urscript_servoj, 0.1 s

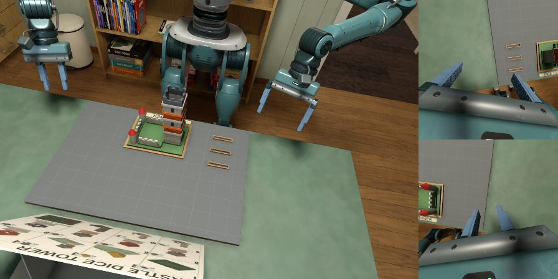R joints 98 84 -120 113 -105 47 15, 427 -381 956, 37 13 -92, 34 -94 0, 38. L joints 64 75 -77 126 -115 65 34, 419 276 993, 35 -13 -93, -35 -94 0, 110. Torso joints 486. Base. Camera 982 109 1520, -64 -2 -77, -16 98 10
servoj([1.7053, 1.4609, -2.1010, 1.9787, -1.8270, 0.8123, 0.2552]) # right
rq_move(167) # right
servoj([1.1227, 1.3006, -1.3512, 2.1948, -2.0044, 1.1415, 0.5907]) # left
rq_move(0) # left
set_torso([0.486])
set_base([0.000, 0.000, 0.0000])

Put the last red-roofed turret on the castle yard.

servoj([1.0621, 1.2893, -1.3796, 2.1330, -2.0681, 1.0620, 0.5763]) # left
